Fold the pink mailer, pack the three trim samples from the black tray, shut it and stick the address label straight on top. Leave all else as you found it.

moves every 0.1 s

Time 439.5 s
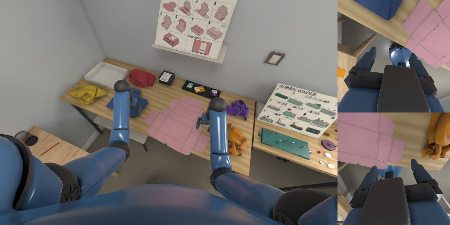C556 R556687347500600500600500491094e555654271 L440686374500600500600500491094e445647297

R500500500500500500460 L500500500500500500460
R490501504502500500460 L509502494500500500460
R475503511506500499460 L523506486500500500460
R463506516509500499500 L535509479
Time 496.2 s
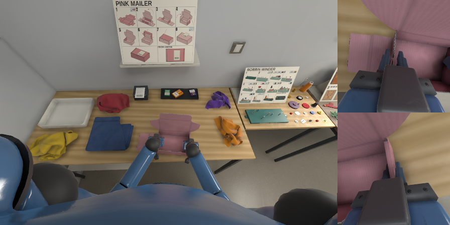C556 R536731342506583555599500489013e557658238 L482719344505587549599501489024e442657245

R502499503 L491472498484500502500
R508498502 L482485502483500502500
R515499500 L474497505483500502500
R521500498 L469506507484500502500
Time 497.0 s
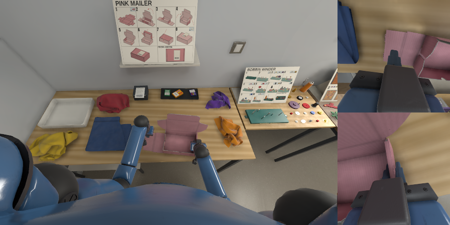C556 R548730340506582557599501489013e556657232 L464715347501599510599500488000e449658262

R503507500 L497501501499499501500
R501509500
R501510499
hold
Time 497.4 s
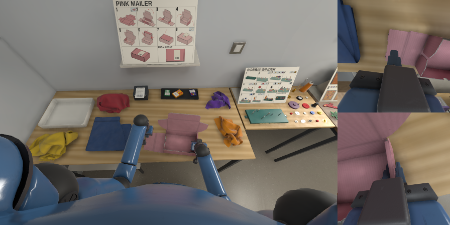C556 R548731341506583555599501489013e556657234 L463715347501600509599500489000e449657263

hold
hold
L492510502498501500500
L484519503495501500500
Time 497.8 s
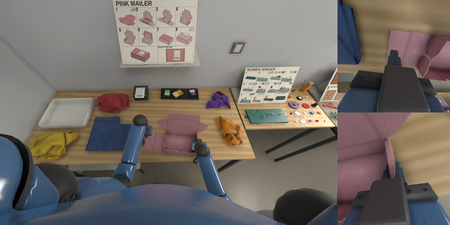C556 R548731341506583555599501489013e556657234 L462717348501600508599500488000e449657264

L479525503494500501500
L478528503495500501500
L483526503497501501500
L491520502
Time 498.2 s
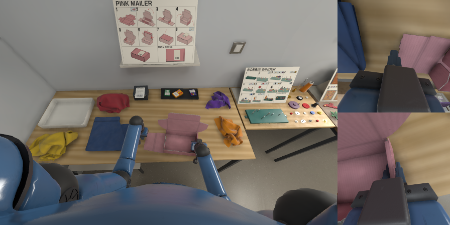C556 R548731341506583555599501489013e556657234 L453729349500600501599500487000e448657269

L498516501499500500500
R502509499 L503514500
L509508500
L512502499
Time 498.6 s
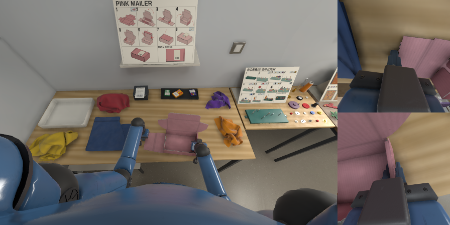C556 R548731341505583555599501489013e556657234 L455734348500600500599500487000e449656271

L508496499500500497500
L505492500500500494500
L505488500499500489500
L507485500498500485500
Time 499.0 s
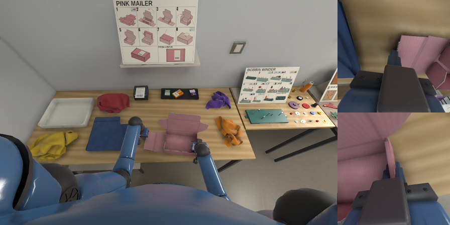C556 R549731341506583555599500489013e557657234 L456730348511599499599489488000e448657270

L509485499497501484500
L511486499497501483500
L513489498497500482500
L514492498497500481500
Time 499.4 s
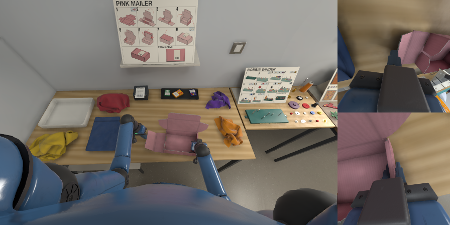C556 R549731341506583555599500489013e557657234 L460724348535593496593464489000e446656272

L518495499497501481500
L521499500498501481500
L520506501498501481500
L516513502498500483500
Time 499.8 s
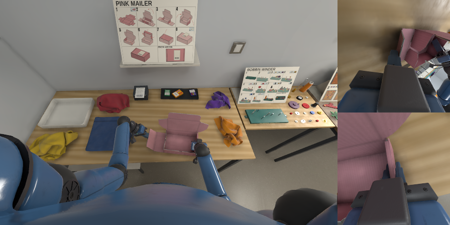C556 R549731341506583555599500488013e556657234 L467725348560580493579440489000e444655276

L512519503498500488500
L510521502499500494500
L510517500500499497500
R501509500503500500500 L506503502502497498540
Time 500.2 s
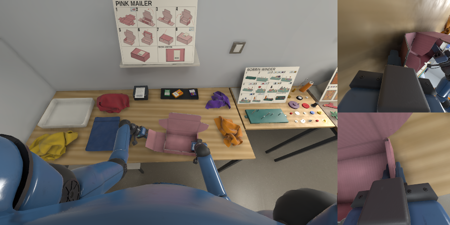C556 R549731341506583555599501489013e556657234 L470731348567574493573432490000e443654281

L504492501505495498540
L505486500507493497540
L506483500508492497540
L507483500508492497540
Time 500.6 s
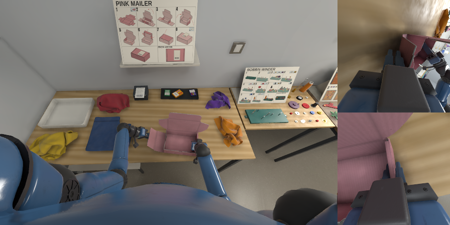C556 R549731341505583555599501489013e556657234 L473725349570571509571431491017e444656271

L508487499508492496535
L509491500508492496500
L510495500507492497500
L511497500507492498500
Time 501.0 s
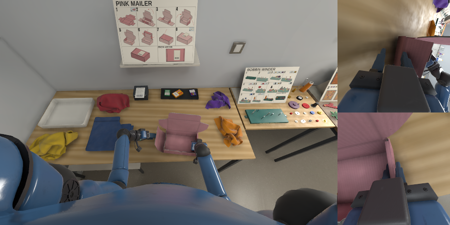C556 R548731341505583555599501489013e556657234 L476721348571566524569428491044e446658260

R501509500 L515497500507493499500
L518495501507493499500
L521492502506494500500
L522490503506494502500
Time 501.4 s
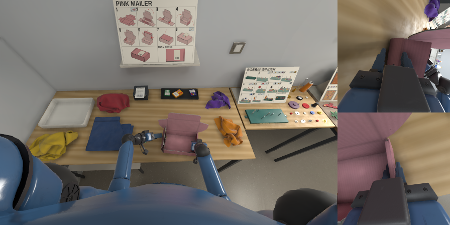C556 R548731341506583555599500489013e556657234 L484718348568562539570429491044e448658250

L522491503506495506500
L522494502506495509503
L522497502506496512500
L523501501506498514505
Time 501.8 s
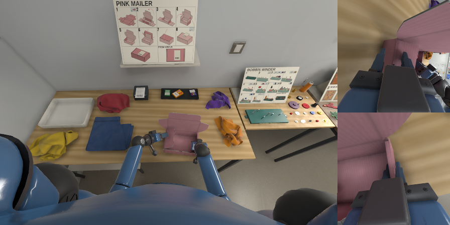C556 R549731341507583555599500488013e557657234 L493715349555567550581442490049e446657244

L519508501504499515500
L512513501502500515500
L506514501501500515500
L503513500501500515500
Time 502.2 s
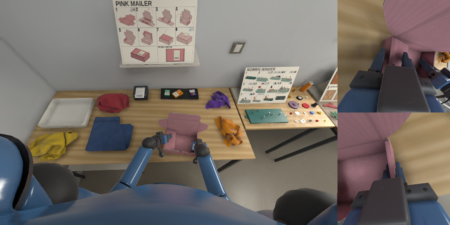C556 R548731341506583555599500488013e556657234 L497719348539575553592461489049e443657246

L501513501502500515500
L501513501502500516494
L500515500501500517500
L499514501502500518490
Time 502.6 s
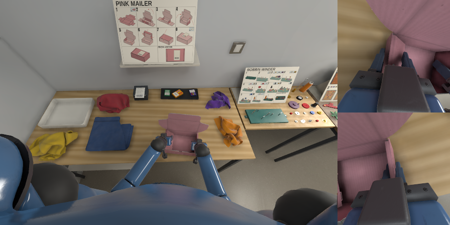C556 R549731341506583555599500488013e556657234 L498725348520581556598485488049e444658250

L498514502502500516500
L497513502501500513460
L494509502500500508461
L495507502
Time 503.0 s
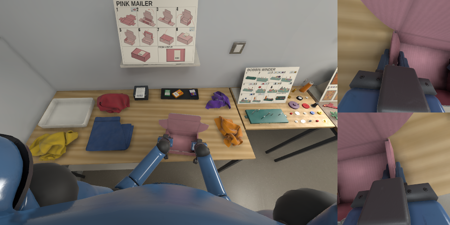C556 R549731341507583555599500488013e557657234 L497728349509581558599499487027e447658254

L493507502
L491507502
L492507502
L494506502
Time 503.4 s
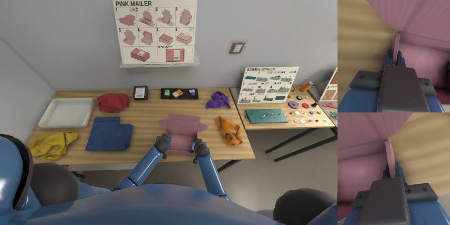C556 R548731341506583555599500488013e556657235 L494727349509581558599498487015e445658253

hold
hold
hold
L498510501499500501507
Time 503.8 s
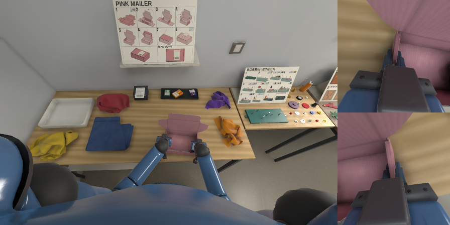C556 R548731341506583555599500488013e556657235 L494727349508581558599499488013e445658253

L498514501
L498517501
L498520501
L497522501
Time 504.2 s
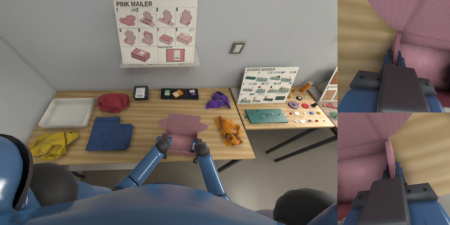C556 R549731342506583555599500488013e556657236 L494729350507581558599500488013e446658254

L497521501498500501507
L497518501
hold
hold
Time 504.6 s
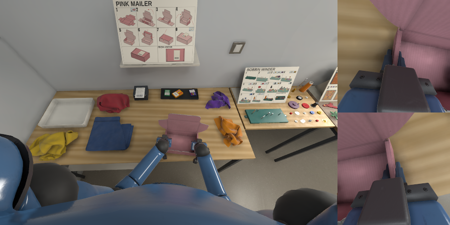C556 R548731342506583555599500488013e556657235 L494731349507582556599500488014e446658255

hold
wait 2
R499504501502500500500 L498505502501500500490
R499499502501500500500 L499498502
R499487502 L499486502501500500500
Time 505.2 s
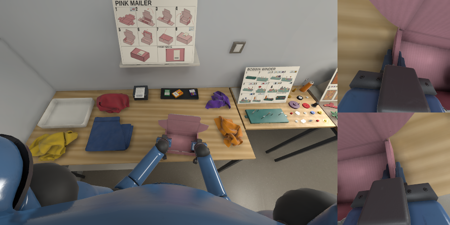C556 R548730341506583556599500488013e556657232 L494729348506583556599500488014e446658252

R499475501500500500500 L499474501
R500467499 L500466499
R502463498500501500500 L503463500500501500500
R508464495500504501500 L509463503500504500500
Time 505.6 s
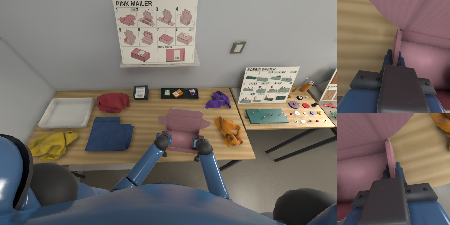C556 R549715341507583556599501487013e557657230 L495715349507582556599500486013e445658251

R514466494500506500500 L516466505500506500500
R521471492500508500500 L524471508500509500500
R525476489500511500500 L531476510500511500500
R526481487500512500500 L533481510500512500500
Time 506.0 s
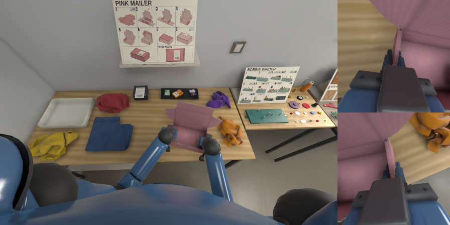C556 R557704337513583554597501475013e556656225 L504703351514582555597501475013e448658255

R526484487500512500500 L534484509500512500500
R526485487500512500500 L535485508500512500500
R525486488500511500500 L534486508500512500500
R520488490500509500500 L528489506500510500500
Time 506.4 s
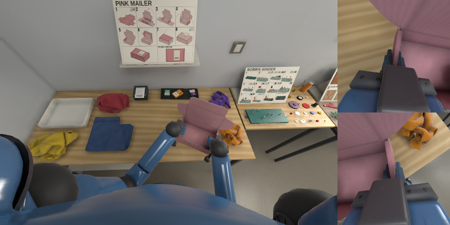C556 R569696331524583550590501456013e554655222 L520696356524583551590501456013e455657264

R514491493500507500500 L521491505500507500500
R507495496500504500500 L511495503500504500500
hold
hold
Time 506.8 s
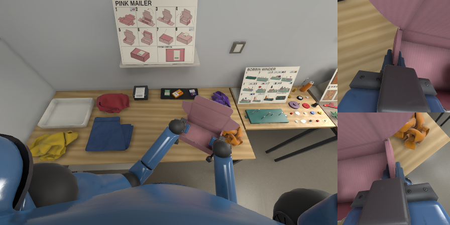C556 R572695329526583549588501452013e553655221 L524694356527583549587501451013e458656267

hold
R500500500
hold
R501500499 L500500499
hold
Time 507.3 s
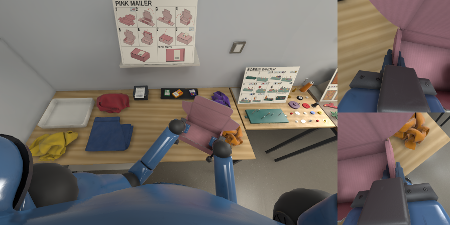C556 R572695329526583549588501452013e553655221 L525694356527583549587501451013e458656267

L500499499
hold
hold
hold
B500498505
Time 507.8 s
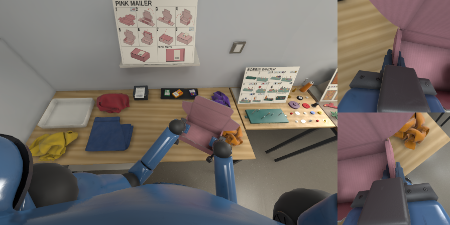C556 R572695329526583549588501452013e553655220 L525694356527583550587501451013e458656267

B501495514
B503491523
B504488532
B505485542
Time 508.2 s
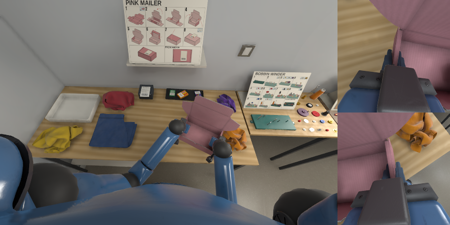C556 R573695329526583549588501452013e554655221 L525694356527583550587501451013e458656267

B506482550
B506479557
B507478564
B508476570
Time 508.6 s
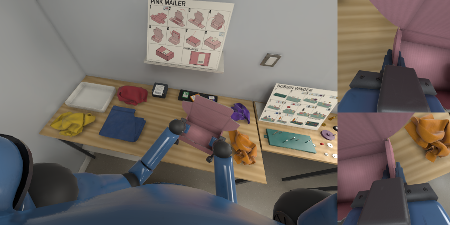C556 R572695329526583549588501452013e551655219 L525694356527583550587501452013e457656268

B509474574
B509472577
B510472579
B510472580
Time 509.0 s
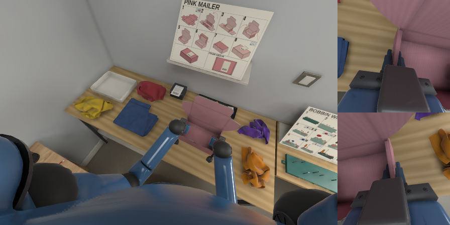C556 R572695329526583549588501452013e553655221 L525694356527583550587501452013e458656267

B510472580
L499500500 B509472578
B509473575
B509475571
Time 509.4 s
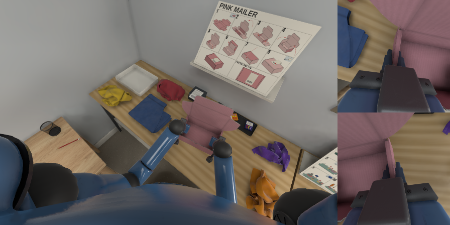C556 R572695329526583549588501452013e551655219 L525694356527583550587501452013e457656268

B508476566
B507478560
B506481553
B505484546
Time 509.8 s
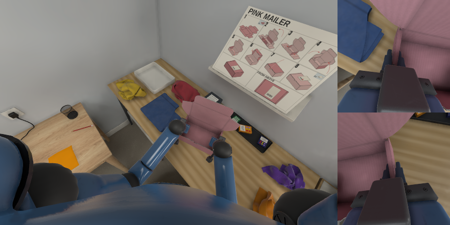C556 R572695329526583549588501452013e552655219 L524694356527583550587501452013e457656267

B504487537
B503491527
B502494517
B500497508
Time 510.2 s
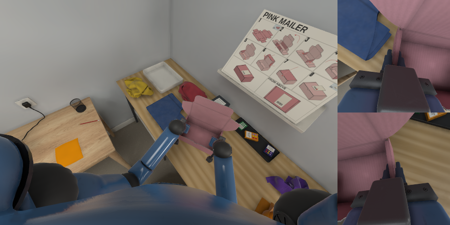C556 R572695329526583549588501452013e553655220 L524694356527583550587501452013e457656266

hold
hold
hold
hold
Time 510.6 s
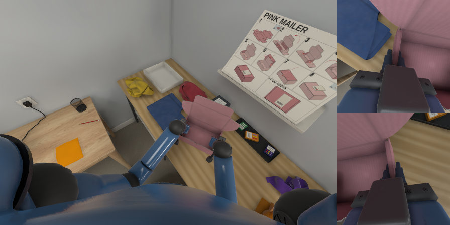C556 R572695329526583549588501452013e553655221 L525694356527583550587501452013e458656267

hold
R500501500 L500501500
R500505500e500506500 L500505500e500506500
R500512500e500513500 L500512500e500513500
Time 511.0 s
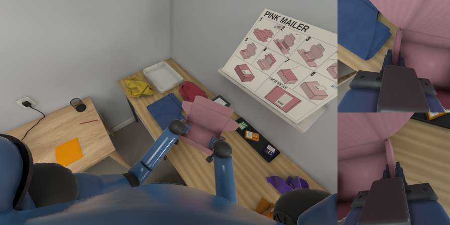C556 R572695329526583549588501452013e553655220 L525694356527583550587501452013e457656267

R500518500e500519500 L500519500e500519500
R500523500e500520499 L500524500e500521499
R500525500e500520499 L500525500e499521499
R500522500e500520499 L500522500e500520500
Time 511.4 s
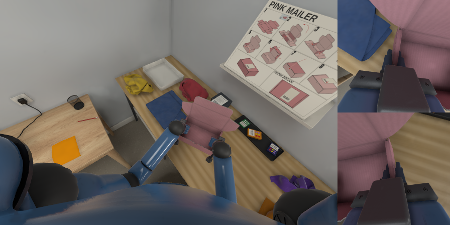C556 R572696329526583549588501452013e553655220 L525696356527583550587501452013e457656266

R500519499e500520500 L500519499e500520500
R500520499e500520500 L500520499e500520500
R500520500e500520500 L500520500e500520500
R500519500e500520500 L500519500e500520500
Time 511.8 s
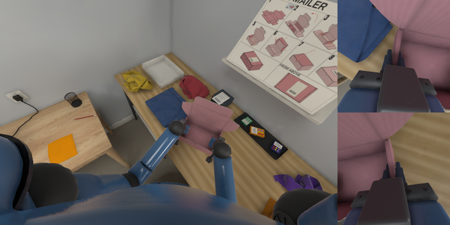C556 R572697329526583549588501452013e553654220 L525696356527583550587501451013e457655267

R500519500e500520500 L500519500e500520500
R500519500e500520500 L500519500e500520500
R500517500e500520500 L500517500e500520500
R500511500e500520501 L499512500e500519500
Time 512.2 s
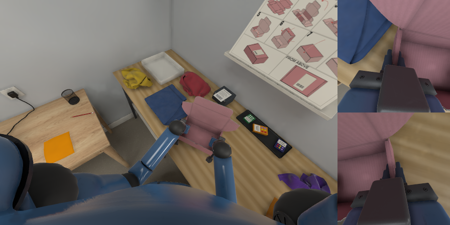C556 R572696329526583549588501452013e553654220 L525695356527583550587501451013e457655266

R500505500
hold
hold
R500500499 L500501499
hold
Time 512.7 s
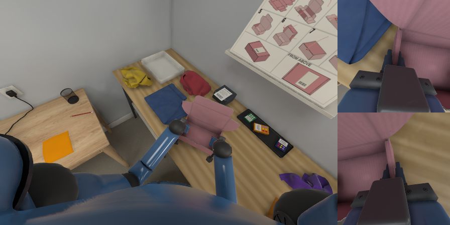C556 R572695329526583549588501452013e553655221 L525694356527583550587501452013e458656267

R500501500 L500501500
R500506500 L500505500
R500510500 L500510500
R500511499 L500512499
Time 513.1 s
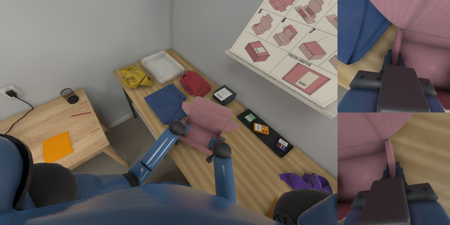C556 R572697329526583549588501452013e553655220 L525696356527583550587501451013e457656266

R500510499 L500510499
R500508500 L500508500
R500506500500500500515 L500506500500500500515
R500503500
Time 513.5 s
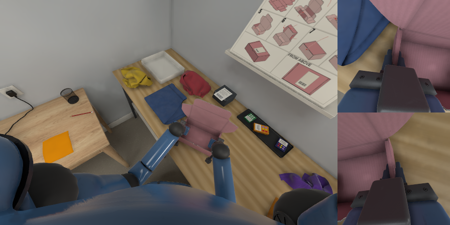C556 R572701329526583549588501452013e553655220 L525700356527583550587501451013e457656266

hold
L500500500
hold
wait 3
R500500500 L500498500
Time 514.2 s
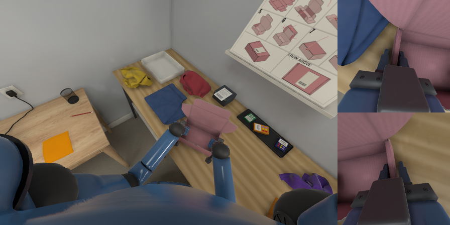C556 R572701329526583549588501452028e553655220 L525700356527583549587501451028e457657266

R500496500 L500494500
R500485500 L500485499
R501472499 L499474498
R503458497 L498459497
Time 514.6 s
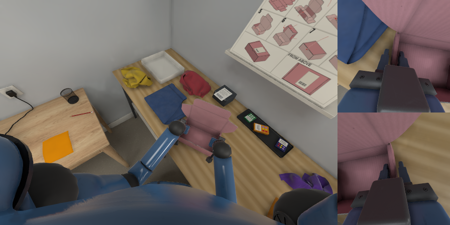C556 R573694328526583549588501452028e553655220 L524694356527583550587501452028e457657266

R509451492499501501500 L496449496
R523462480497502502500 L486450495500498500500
R538480469495503503540 L473457494500496500500
R549492469492504504540 L458475493500493500500
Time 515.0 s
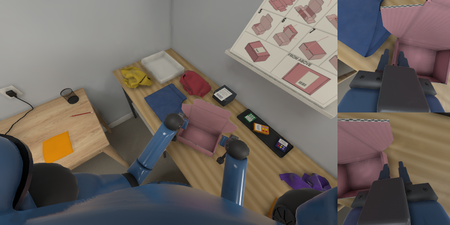C556 R582679320525586545586502450028e548655221 L518673353526582550589500454028e457656266

R554497477491505505540 L446492492500492500500
R558499491495506503540 L441501493500491500500
R560500503498507501540 L441503494500490500500
R561500508498508501528 L442503493500490501500
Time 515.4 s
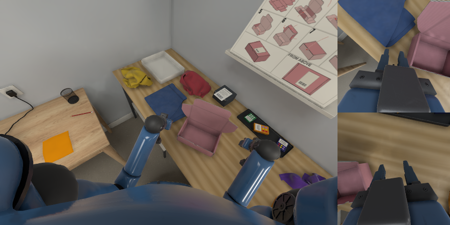C556 R607678316523590537582502443059e549657236 L494671350520582553594500466028e448658256

R561500508497508501500 L442503492500491501500
R562499508497508502500 L441503492501491500500
R561499509496507502500 L441502492501490500500
R560499509495507503500 L440502493500490501500
